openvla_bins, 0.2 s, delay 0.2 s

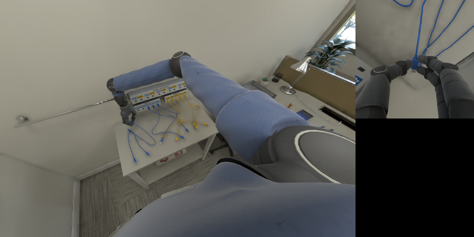R -386 26 996, -2 62 78, -37 73 -58, 9, tips 0 -16 176, 15 16 178, -15 15 178. Base. Head -27 51. Camera 920, 0 -63 -78

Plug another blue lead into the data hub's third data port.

154 118 93 131 139 148 0 128 128 128 128 128 128 128 128 128 128 128 128 128 128
